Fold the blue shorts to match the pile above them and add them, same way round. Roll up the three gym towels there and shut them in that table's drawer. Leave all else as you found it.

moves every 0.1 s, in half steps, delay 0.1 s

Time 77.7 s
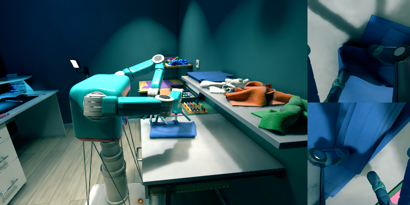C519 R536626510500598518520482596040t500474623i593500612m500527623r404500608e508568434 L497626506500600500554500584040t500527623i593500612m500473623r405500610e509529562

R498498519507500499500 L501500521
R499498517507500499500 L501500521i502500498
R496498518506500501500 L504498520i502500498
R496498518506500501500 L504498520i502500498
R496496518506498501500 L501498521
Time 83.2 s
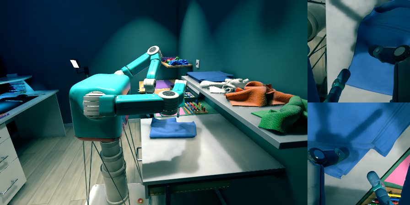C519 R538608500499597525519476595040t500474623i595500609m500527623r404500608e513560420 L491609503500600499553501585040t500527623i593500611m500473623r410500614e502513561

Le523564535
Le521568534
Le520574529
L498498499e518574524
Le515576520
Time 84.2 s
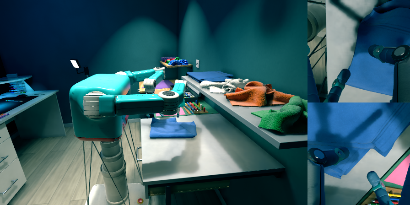C519 R539608500499597525519476595040t500474623i595500609m500527623r404500608e513560419 L492609503500600499553501585040t500527623i593500611m500473623r410500614e510551573

R503510470496500498500t500492500m500508500 L503510470504496497500t500507500m500493500e512554459
R508516451494500499500m500507500e504500462 L506516445506494496500e511598424
R509520442494500499500 L506518439508492497500e495650407
R508520444494500499500 L507520442505492498500e481632409
R507518443495500497500 L507520442506492496500m500499500e484576420
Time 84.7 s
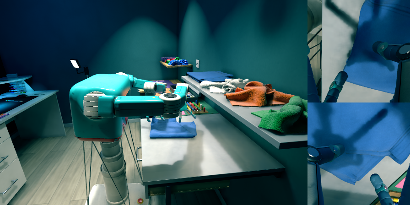C519 R541613489500598521519480596055t500466623i595500609m500534623r404500608e514560412 L493613492501600503548497588054t500534623i593500611m500467623r410500614e511578560

R507518442493500497500 L510518441506492496500e493530430
R507520442492500498500 L511520439506494496500e497510437
R507522442494500499500 L511520439506494496500e496504438
R507520442494502499500 L509520438504492495500e491504438
R507518448494502499500 L506518445504492495500e490504445
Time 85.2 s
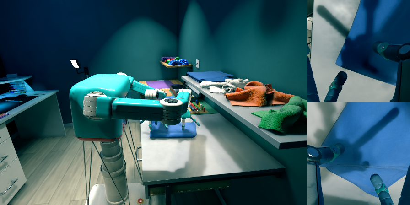C519 R543619473502599515519485597055t500466623i595500609m500534623r404500608e513562400 L496619475503600509542490590054t500534623i593500611m500466623r410500614e508588540

R505510471496500498500 L501508470
L500500491
hold
R497496501
R498496499
hold
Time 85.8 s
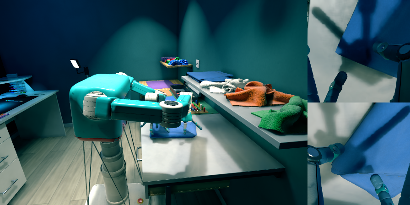C519 R544621467502599512519487597055t500466623i595500609m500534623r404500608e513563395 L497622470505599511539488591054t500534623i593500611m500466623r410500614e507589533

R500502500 L497502501
R500510500 L495508502
R501516498 L495514502500502500500
R501516498 L497516501e501500507
R501516498498500499500 L497516501500502500500e505494509
R501516498 L497516501500504500500e505492509
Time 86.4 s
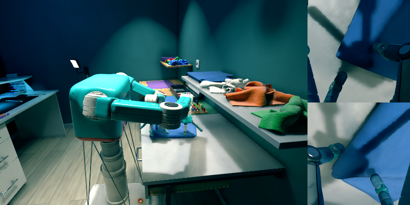C519 R544625467502599512520487597055t500466623i595500609m500534623r404500608e512565395 L497625470505599511540488591054t500534623i593500611m500466623r410500614e507590533

R500512500 L499512502e503496508
Le502498505
hold
hold
hold
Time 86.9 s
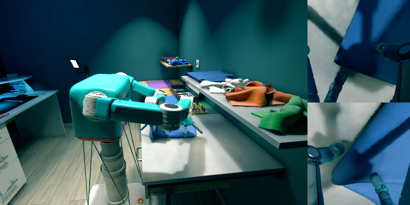C519 R545628467503599512519488597055t500466623i595500609m500534623r404500608e512566396 L497628470505599510542488590054t500534623i593500611m500466623r410500614e508588535

R500500500 L498500499
R500504500 L498504499
R497506501 L497504501
R497506501 L497504501
R497504501 L499504502
R499504502 L500504500
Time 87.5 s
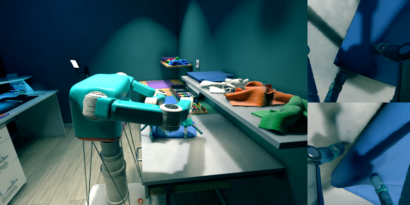C519 R545629467503599512519488597055t500466623i595500609m500534623r404500608e512567396 L496629470505599511542488590054t500534623i593500611m500466623r410500614e507589535

R499506502 L500504500
R497506501 L497504501
R498504499 L497504501
R499504502 L497504501
R499504502 L499504502t500501501
